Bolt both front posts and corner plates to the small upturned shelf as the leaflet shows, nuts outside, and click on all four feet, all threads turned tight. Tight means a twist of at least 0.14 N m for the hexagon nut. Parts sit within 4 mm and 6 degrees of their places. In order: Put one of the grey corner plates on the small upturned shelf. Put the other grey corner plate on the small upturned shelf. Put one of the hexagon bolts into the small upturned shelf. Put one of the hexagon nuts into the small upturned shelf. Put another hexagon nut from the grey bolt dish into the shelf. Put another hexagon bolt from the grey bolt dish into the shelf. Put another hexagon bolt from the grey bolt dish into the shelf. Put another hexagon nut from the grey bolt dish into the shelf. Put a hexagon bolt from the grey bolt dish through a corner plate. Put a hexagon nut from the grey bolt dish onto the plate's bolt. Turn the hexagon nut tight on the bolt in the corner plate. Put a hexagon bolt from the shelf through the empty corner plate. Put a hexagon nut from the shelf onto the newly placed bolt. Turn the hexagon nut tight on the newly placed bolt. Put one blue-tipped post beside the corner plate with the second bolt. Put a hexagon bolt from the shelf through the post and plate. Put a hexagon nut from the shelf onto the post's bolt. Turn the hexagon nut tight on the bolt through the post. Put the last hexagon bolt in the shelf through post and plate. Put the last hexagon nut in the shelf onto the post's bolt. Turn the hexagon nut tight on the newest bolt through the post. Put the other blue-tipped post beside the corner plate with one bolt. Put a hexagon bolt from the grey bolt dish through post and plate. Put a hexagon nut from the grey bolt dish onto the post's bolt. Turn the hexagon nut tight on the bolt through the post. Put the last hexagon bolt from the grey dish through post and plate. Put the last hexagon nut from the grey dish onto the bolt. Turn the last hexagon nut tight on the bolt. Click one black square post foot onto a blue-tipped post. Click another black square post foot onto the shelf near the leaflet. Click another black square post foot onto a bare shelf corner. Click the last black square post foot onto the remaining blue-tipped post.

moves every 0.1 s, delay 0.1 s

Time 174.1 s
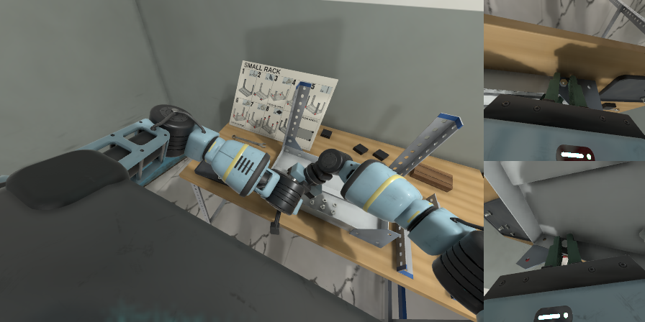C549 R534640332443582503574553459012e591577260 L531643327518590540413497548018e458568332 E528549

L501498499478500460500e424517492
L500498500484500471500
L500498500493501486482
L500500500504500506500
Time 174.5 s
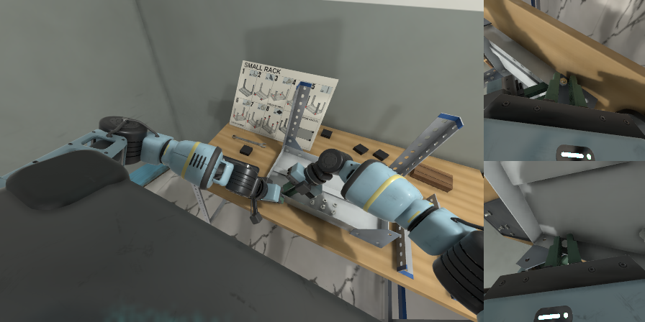C549 R534640332444582504574553459012e591577260 L532643327560578517424550542017e428575331 E528549

L499501500513500523500
L499502501519500535500e566482510
L499503501522500542500
L498502501523500543500
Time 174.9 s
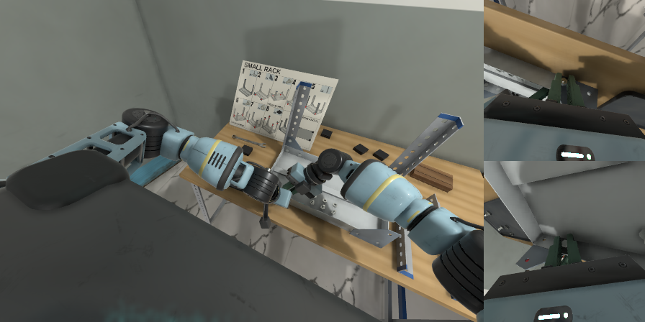C549 R534640332444583503575552459012e591577260 L532642327529589534413510548012e442571333 E528549

L498502501522501541500e582493481
L498501501518501533500
L498501501510501518500
L499502501500501500510
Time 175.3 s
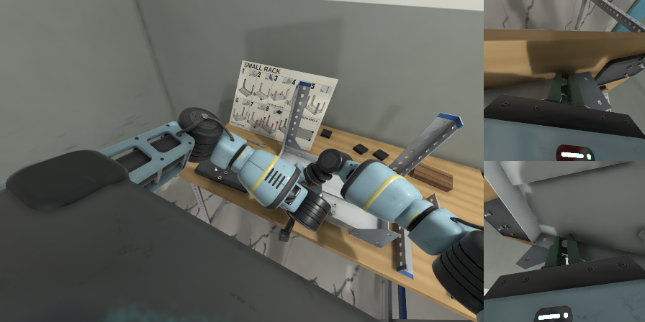C549 R534640332443582504574553459012e591577260 L531642328483578560423452542012e475567327 E528549

L500502500489500481506
L500502500482500468500e437500522
L501501500478500460500
L502499499476500457500
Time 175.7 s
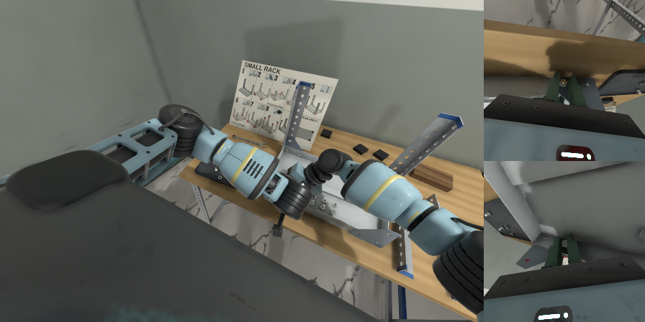C549 R534640332443582503574553459012e591577260 L531642327510589545414485548018e464568331 E528549

L501499499477500458500e417516498
L501498500480500463500
L500498500488500477500
L500499500496500491500
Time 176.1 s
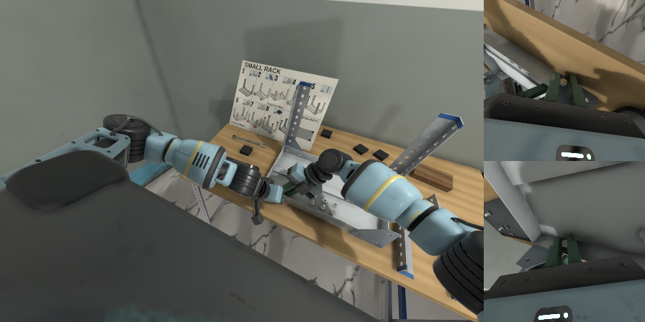C549 R534640332443582503574553459012e591577259 L532642327558580518423547543018e431574331 E528549

hold
hold
hold
L499501500508500515482
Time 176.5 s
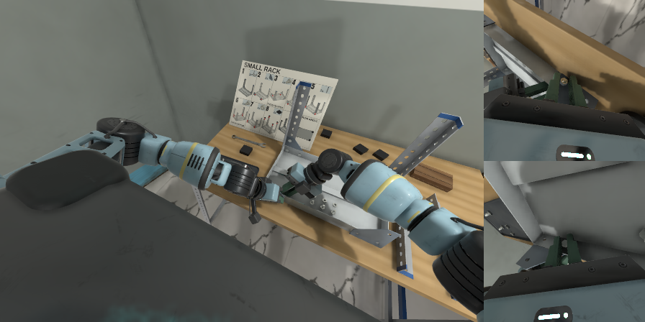C549 R534640332443582503574553459012e591577260 L532642327561578517424550542018e427575330 E528549

L499502500516500530500e554483511
L499503500521500539500
L498502500523501543500
L497502501523501542500e587490487
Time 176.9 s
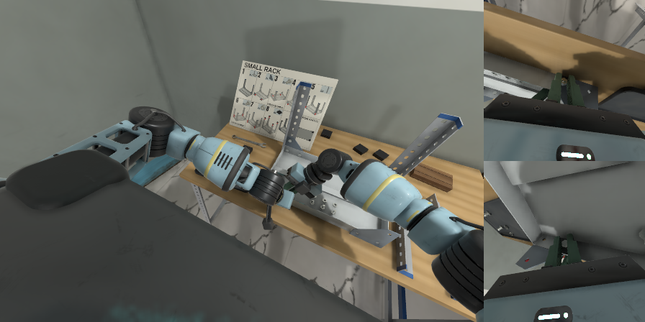C549 R534640333444583503575552459012e591577260 L532642327523590538413502548012e446570333 E528549

L498502500521500539500
L498501500514500527500
L499501500505501511510
L499502500494501492506
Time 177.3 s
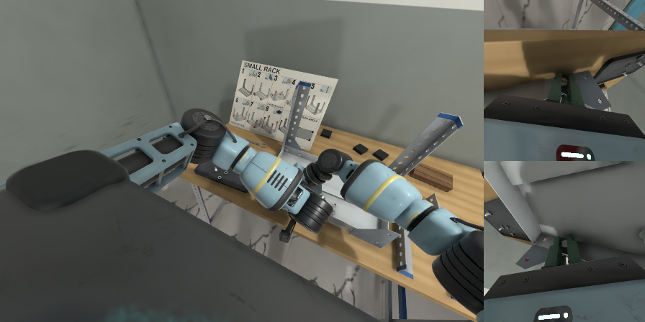C549 R533640332443582503574553459012e591577260 L531641328482578560424450542012e476568326 E528549

L500502499486500475500e453498519
L501503499480500464500
L501502499476500458500e414509515
L501501499475500457500
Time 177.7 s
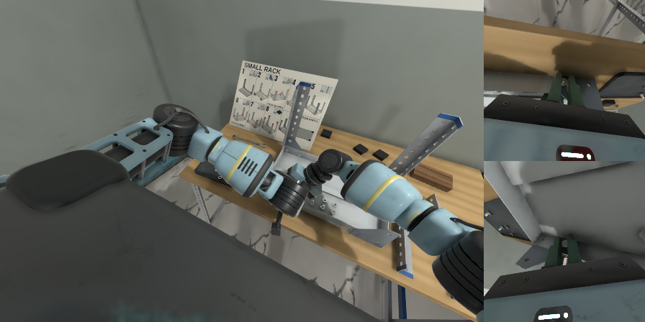C549 R534640333443582504574553459012e591577260 L532642327516589542413492549017e461568332 E528549

L502498500477500459500e421517494
L501498500483500468500
L500498500491500483500
L500500500501500501482
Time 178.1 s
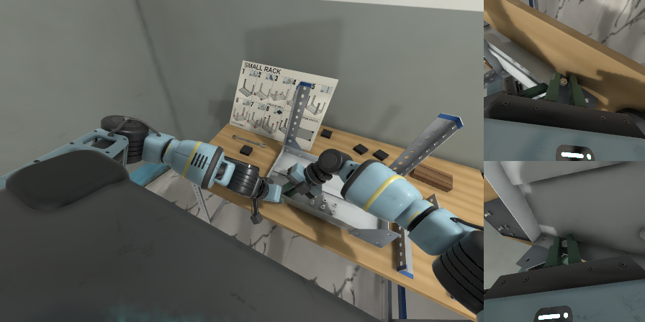C549 R534640332444582504574553459012e591577260 L532643327559579517424548543018e429574331 E528549

L500501500511500520500e534489509
L499502500518500533500
L499504500522500540500e581483504
L499504501523500543500e589486493
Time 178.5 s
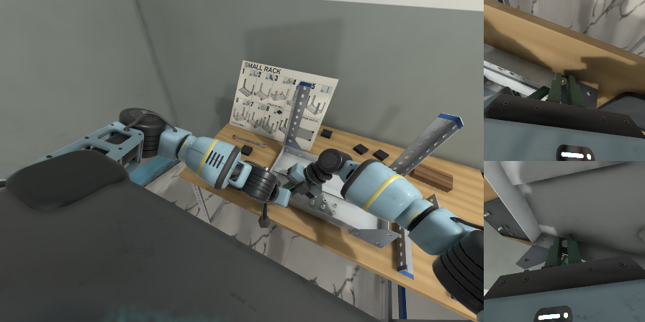C549 R534640332444583503575552459012e591577260 L532642327532589533413514548012e441571333 E528549

L498503501522500542500e585493482
L498503501519501536500
L498502500511501521500
L499503500501501504510
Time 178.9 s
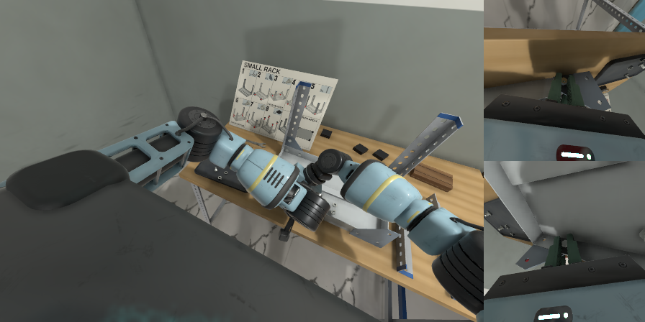C549 R534640332443582504574553459012e591577260 L531641328484578560423452542012e475567327 E528549

L499503500490501485506
L500502500483500470500e441499522
L501501500478500461500
L503499499476500457500e412510511
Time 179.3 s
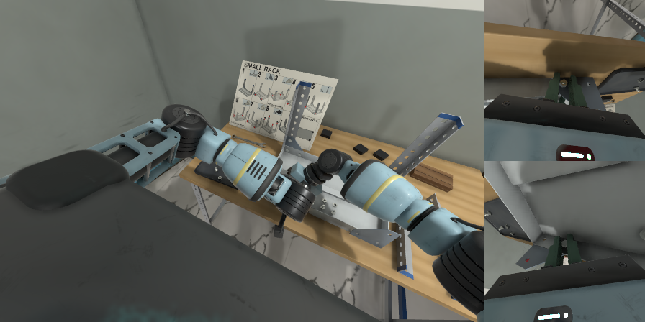C549 R534640332443582503574553459012e591577260 L531643327507588546414482548018e466568330 E528549

L502499499477500457500
L502498500479500460500e426517491
L500499500486500474500
L500499500495500490481
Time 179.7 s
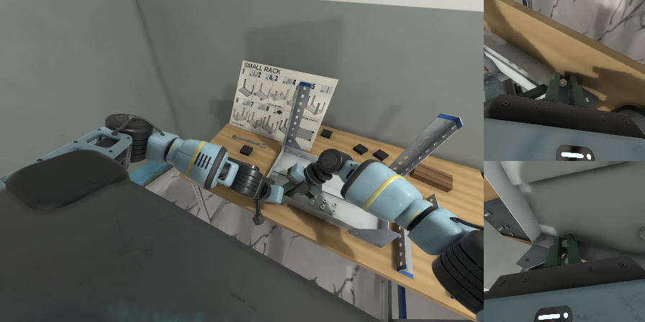C549 R534640333443582503574553459012e591577260 L532643327557580518422546543018e432574332 E528549

L500501500505500509500
L500501500514500526500
L499502501520500537500e571482509
L499502501523500542500
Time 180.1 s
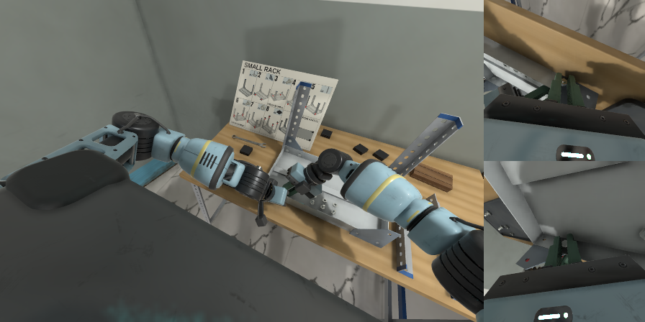C549 R534640332444583503575552459012e591577260 L532643327540587528415524547012e436572332 E528549

L498502501523501543500e588488489
L498502501522501540500
L498501501516501530500
L499501500507501515500
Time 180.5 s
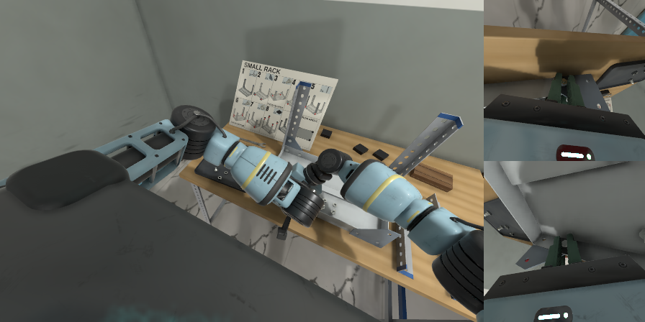C549 R534640332444582503574553459012e591577260 L531642328488581557421457544012e471567329 E528549

L499501500497501496510
L500502500488500478506e460497517
L501502500481500466500
L502500499477500459500
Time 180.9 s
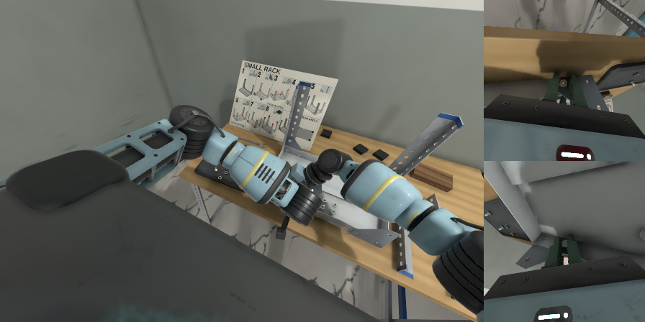C549 R534640332443582503574553459012e591577260 L531642328500586551416472547018e470567329 E528549

L502499499476500457500e412513507
L502499500478500458500
L501498500482500465500
L499499500489500480500
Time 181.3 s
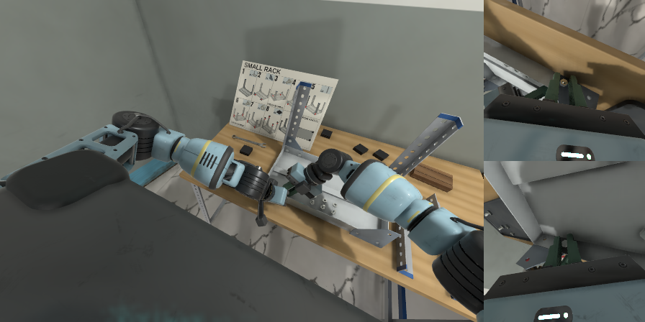C549 R534640332443582503574553459012e591577260 L532643327552583521420539545018e436572333 E528549

L500500500498500498482e497498500
L501501500509500517500e530488509
L500502500517500531500
L499503501522500539500
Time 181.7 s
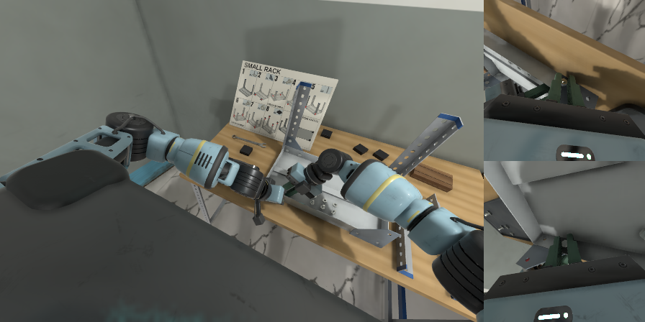C549 R534640332444583503575553459012e591577260 L532642327547585524417533546013e433573332 E528549

L498502501524501543500e588484495
L497502501523501542500
L498501501520501538500
L498501500513500524500
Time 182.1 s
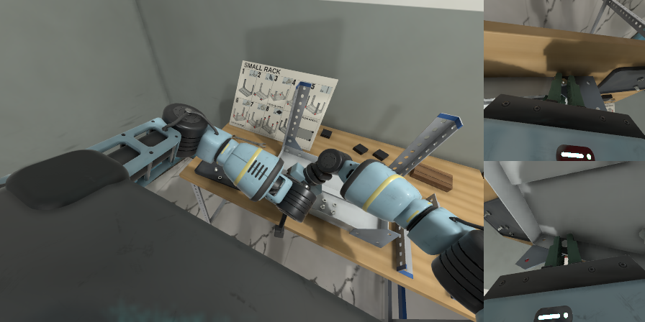C549 R534640333444583503575553459012e591577260 L531642328495584554418466545012e466567330 E528549

L499501500504500508510
L499502500493501489506e479497510
L500502499484501473500
L502502499479500462500
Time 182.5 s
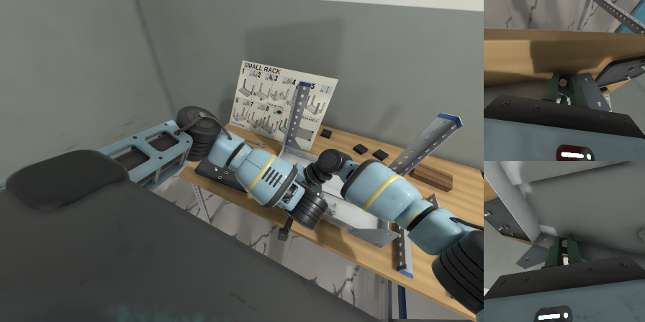C549 R534640333443582503574553459012e591577260 L531642328493584554419464546018e474567328 E528549

L502500500477500458500e413510514
L501499500477500458500
L501498499478500460500e423517493
L500498500484500471500
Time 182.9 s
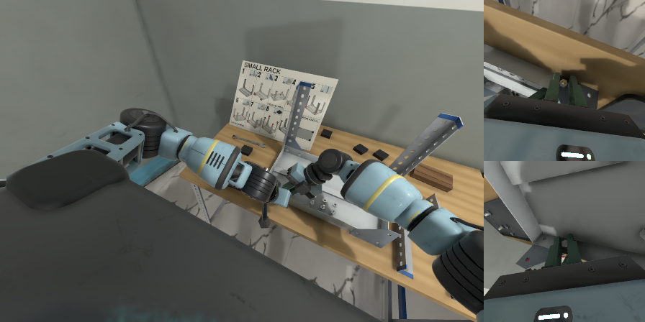C549 R534640332443582503574553459012e591577260 L532643327545586525417530546018e441571333 E528549

L500499500493500486482
L500501500503500505500
L500502501513500523500e541487509
L499503501519500536500
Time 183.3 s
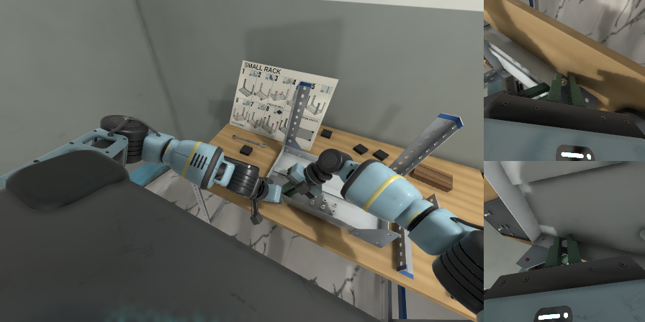C549 R534640332443582503574553459012e591577260 L532642327554582520420541544012e429574331 E528549

L499503501522500542500e584482502
L498502501523501543500
L498502501522501541500
L498501501518501533500
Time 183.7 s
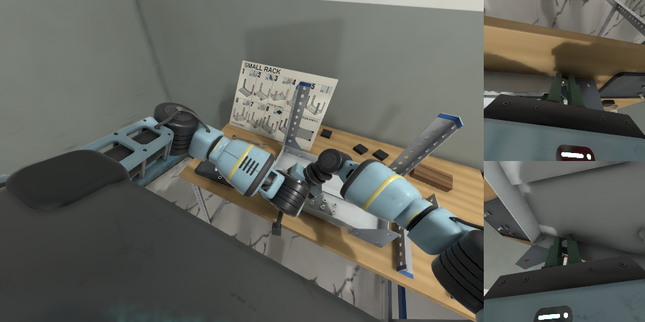C549 R534640332444583503575553459012e591577260 L531642328501587550415474547012e461567332 E528549

L498501501510501518500
L499502500500501500510e501497501
L500502500489500481506e466496516
L501501500482500468500
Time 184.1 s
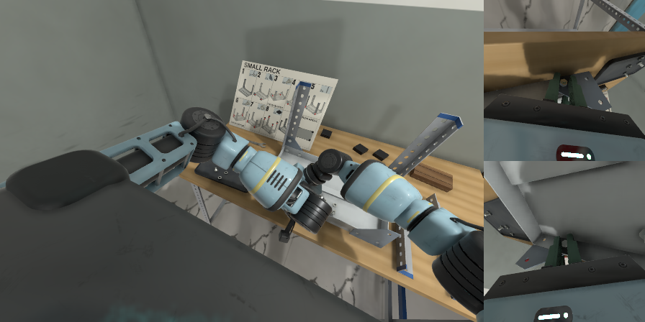C549 R534640332443582503574553459012e591577260 L531642328487581558421456544021e477567326 E528549

L501501500478500460500
L501500499476500457500e411512509
L501499500477500458500
L502498500480500463500
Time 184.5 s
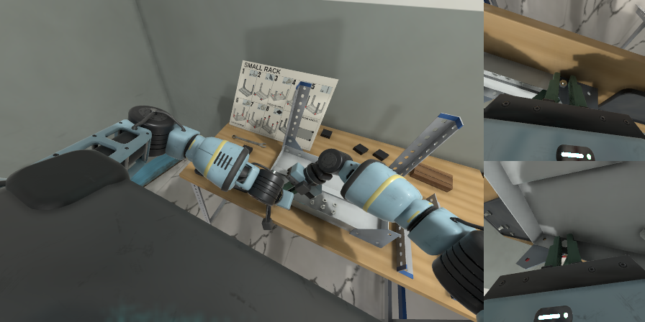C549 R534640332443582503574553459012e591577260 L532643327538588529414521547018e446570333 E528549

L500499500488500477500
hold
hold
hold
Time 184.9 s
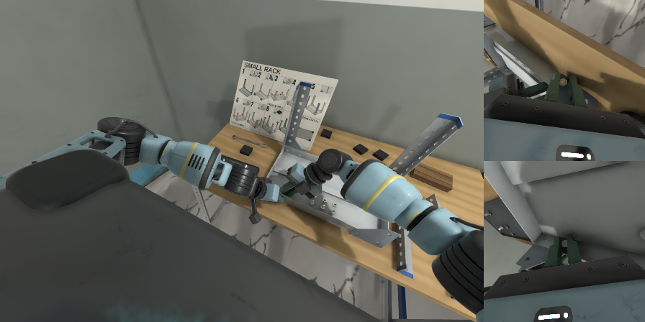C549 R534640333443582503574553459012e591577260 L532643327561578516424550542018e427575331 E528549

hold
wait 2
L500501500508500514482e526489508
L499501500516500530500
L498502501521500540500
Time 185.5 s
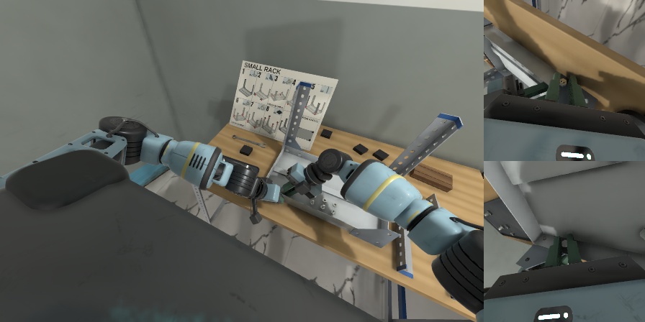C549 R534640332443582503574553459012e591577260 L532643327555581520421543544014e431573332 E528549

L498502501523500543500e587484497
L498501501523501542500
L498501501521501539500
L498500500514501527500
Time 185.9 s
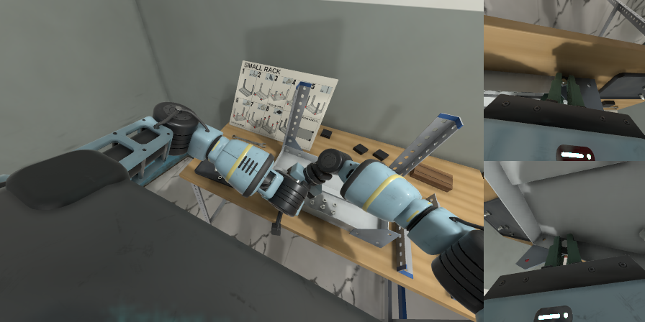C549 R534640332444583503575552459012e591577260 L531642328502587549415476547012e465567331 E528549

L499500500506500511510
L500501500495500492506e486497507
L500501499486500475500
L501501499480500463500e428502523
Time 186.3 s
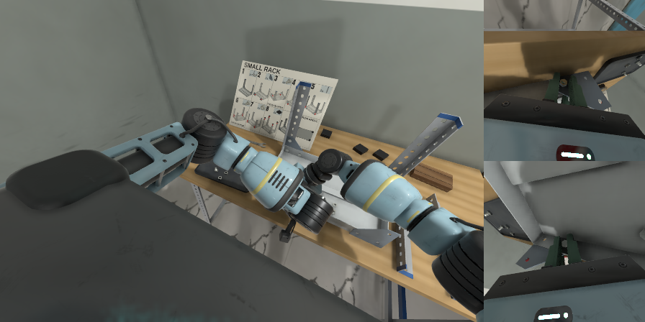C549 R534640332443582503574553459012e591577260 L531642328486580558421456543018e475567327 E528549

L502501499477500458500
L502499500476500457500e412514505
L502499500478500459500
L501498500483500468500
